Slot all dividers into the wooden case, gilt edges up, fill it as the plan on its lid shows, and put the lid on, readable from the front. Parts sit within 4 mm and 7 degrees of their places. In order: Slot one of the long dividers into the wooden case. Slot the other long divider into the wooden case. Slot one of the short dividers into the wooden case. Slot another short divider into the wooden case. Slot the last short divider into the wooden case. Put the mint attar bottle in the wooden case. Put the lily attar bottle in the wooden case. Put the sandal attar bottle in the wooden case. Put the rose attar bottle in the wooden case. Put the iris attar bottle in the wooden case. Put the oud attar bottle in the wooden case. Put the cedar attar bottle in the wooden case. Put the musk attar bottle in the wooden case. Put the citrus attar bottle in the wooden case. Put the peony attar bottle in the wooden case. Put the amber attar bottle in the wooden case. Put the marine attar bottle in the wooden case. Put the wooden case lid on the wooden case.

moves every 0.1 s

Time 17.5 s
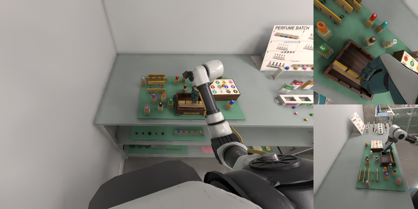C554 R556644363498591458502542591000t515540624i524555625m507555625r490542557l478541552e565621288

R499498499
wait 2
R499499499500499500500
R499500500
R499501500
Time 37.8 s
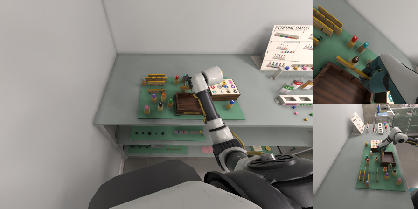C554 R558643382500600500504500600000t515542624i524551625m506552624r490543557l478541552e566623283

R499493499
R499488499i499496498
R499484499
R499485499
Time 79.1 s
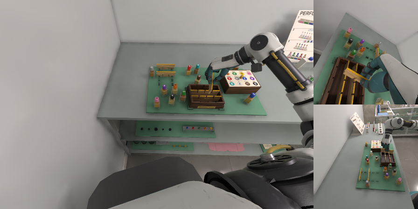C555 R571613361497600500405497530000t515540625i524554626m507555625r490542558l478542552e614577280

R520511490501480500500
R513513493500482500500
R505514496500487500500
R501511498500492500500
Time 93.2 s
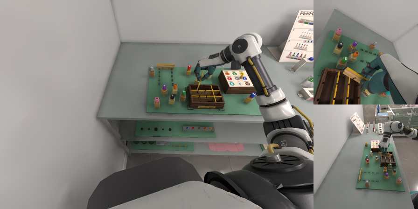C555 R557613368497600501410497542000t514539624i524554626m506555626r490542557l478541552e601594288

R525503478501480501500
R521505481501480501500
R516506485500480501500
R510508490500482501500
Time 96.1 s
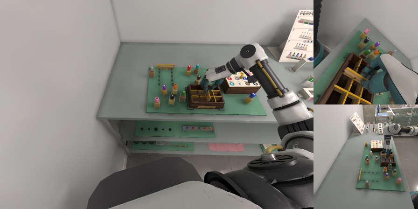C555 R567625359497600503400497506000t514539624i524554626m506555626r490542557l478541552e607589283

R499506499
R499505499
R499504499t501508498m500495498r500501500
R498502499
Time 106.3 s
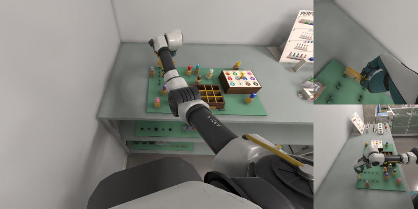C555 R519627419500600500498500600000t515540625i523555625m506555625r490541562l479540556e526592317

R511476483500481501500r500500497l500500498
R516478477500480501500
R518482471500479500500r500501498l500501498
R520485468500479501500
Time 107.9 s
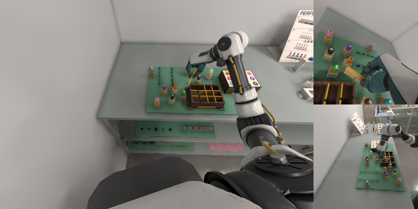C555 R549615372497600501409497542000t515540625i523555625m506555625r490542558l478541552e588602294

R520502469500480501500
R518503472500479501500
R514503477500480501500
R510505484500482501500
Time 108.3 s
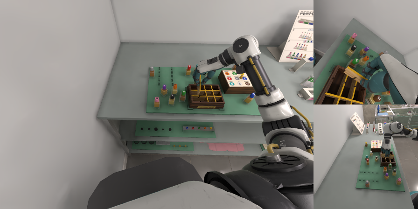C555 R556617362496600501401496516000t515540625i523555625m506555625r490542558l478541552e601594288

R506508490500487501500
R502509495500492501500
hold
hold
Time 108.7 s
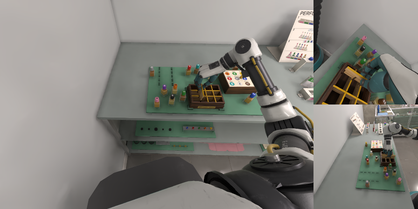C555 R558620359495600500400495503000t515540625i523555625m506555625r490542557l478541552e601594287

hold
R499501500499499497500
R498503501498498496500
R497504500498498496500
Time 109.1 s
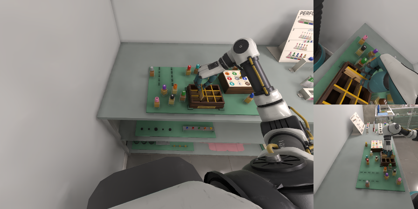C555 R558621359498600499400498501000t515540625i523555625m506555625r490542557l478541552e598596289

R498503500
R500503499t500508498
R500502499
R499501499
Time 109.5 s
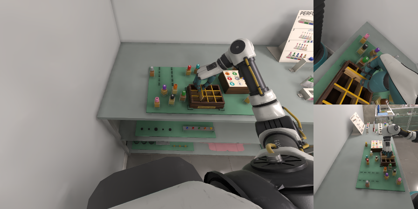C555 R558622359499600498400499501000t514540625i523555625m506555625r490542557l478541552e597598289

R499500500
hold
R499500498
R499500497
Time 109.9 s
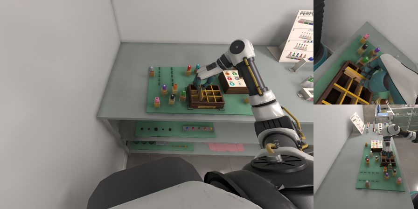C555 R558623360499600498400499501000t514540625i523555625m506555625r490542557l478541552e596598290

R500500497
R500501498
R499502499
R499502500
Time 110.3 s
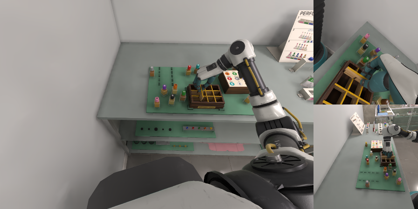C555 R558623359499600498400499501000t514540625i523555625m506554625r490542557l478541552e597598289

hold
hold
hold
R500496499
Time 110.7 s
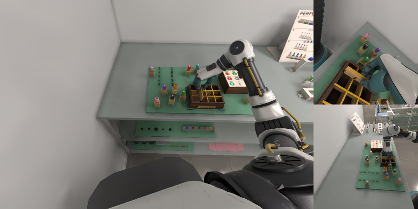C555 R558623360499600498400499501000t514540625i523555625m506554625r490542557l478541552e597598289

R500493499
R499493499
hold
hold
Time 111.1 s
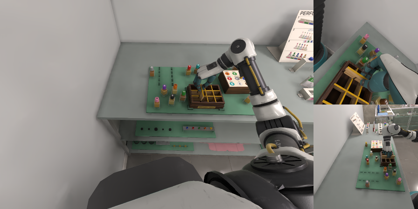C555 R558622359499600498400499501000t514540625i523555625m506555625r490542557l478541552e597597289

R499497499
hold
R499498499501500501500t501508497m500497499
R499498499501501502500
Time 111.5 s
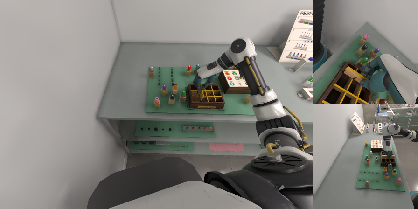C555 R558621359499600498400499501000t514540625i523555625m506555625r490542557l478541552e597597289

R499499498
R499500498
R499502499
R499502499
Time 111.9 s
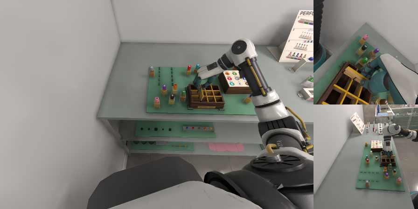C555 R558622359498600499400498501000t514540625i523555625m507555625r490542557l478541552e598597289

R499502500
R499500501
R499499501
R499499499
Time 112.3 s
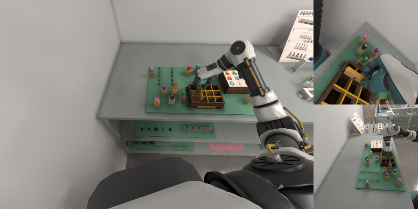C555 R558623360498600499400498501000t514540625i523555625m507555625r490542557l478541552e597597289

R499499496
R499499495
R499499496
R499500499
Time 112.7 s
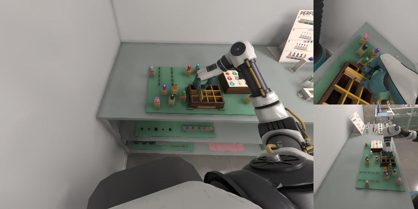C555 R558623359498600499400498502000t514540625i523555625m506555625r490542557l478541552e598597288

R500501501
hold
hold
R499498499
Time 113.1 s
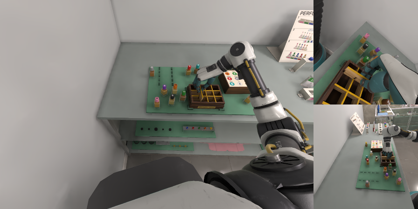C555 R558624359498600499400498501000t514540625i523555625m507555626r490542557l478541552e598598288

hold
R499498499500500501500
R499501499500500502500
R500504498500501503500
R500506498
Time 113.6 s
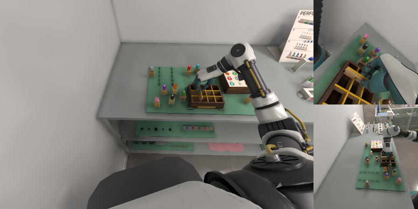C555 R558625359495600499400495502000t514540625i523555625m507555626r490542557l478541552e598597287

R500507498
R499506499
R498504499
R497502499
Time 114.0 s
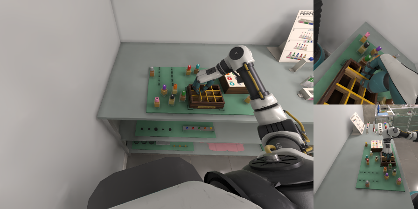C555 R558628359494600499400494502000t514540625i523555625m507555626r490542557l478541552e598598286

R496500499
R498499500
R501499501
R504500500
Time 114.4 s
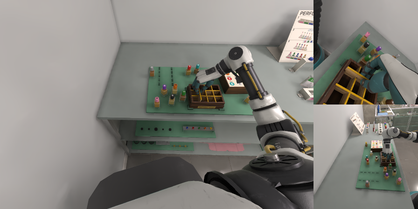C555 R558628360494600499400494502000t514540625i523555625m507555626r490542557l478541552e598599287

R504500498
R501499497
R497499497
R496499498
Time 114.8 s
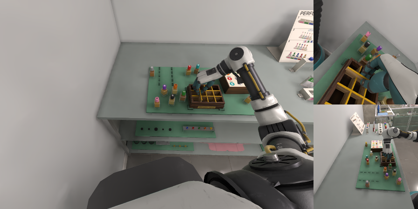C555 R558628359494600499400494502000t514540625i523555625m507555626r490542557l478541552e599598286

R495499500
R498499500
R500500499
R500500499
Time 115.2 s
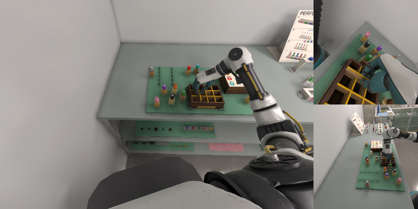C555 R558629359494600499400494502000t514540625i523555625m507555626r490542557l478541552e598599286

hold
hold
hold
R500502499
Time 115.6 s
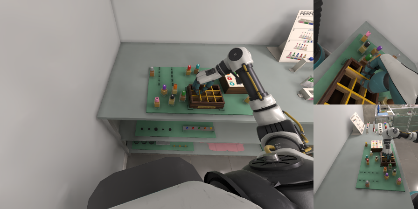C555 R558629359494600499400494502000t514540625i523555625m507555626r490542557l478541552e598599286

R499506499
R499509499
R499508500
hold
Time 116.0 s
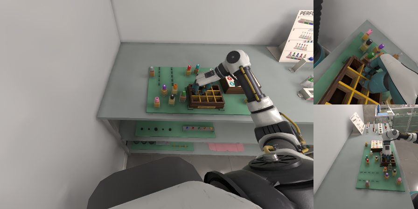C555 R558633359494600499400494502000t514540625i523555625m507555626r490542557l478541552e597601286

R499500499
hold
R499499499
hold
Rt501504499i500499500m500498499
Rt499500500i500499500m500499500
Rt500498500i500502500m500502500
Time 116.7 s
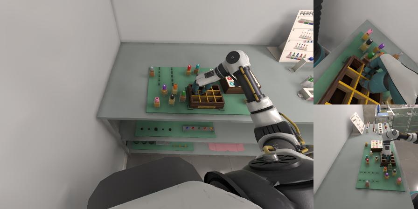C555 R558633359494600499400494502002t514539625i524555626m507555626r490542557l478541552e597601286

Rt500496500i500504500m500505500
Rt500489500i500512500m500511500r500500502l500500502
Rt501490500i500509500m500509500r500500503l500499504
Rt501494500i500505500r500499504
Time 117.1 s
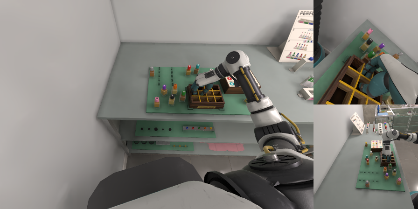C555 R558633359495600499400495502018t514530625i524565626m506561624r490542559l478541554e596601286

Rm500507501r500500504l501498503
Rr500500502l501499503
Rm500507502r500500502l501499503
R497493499m500508502r500500502
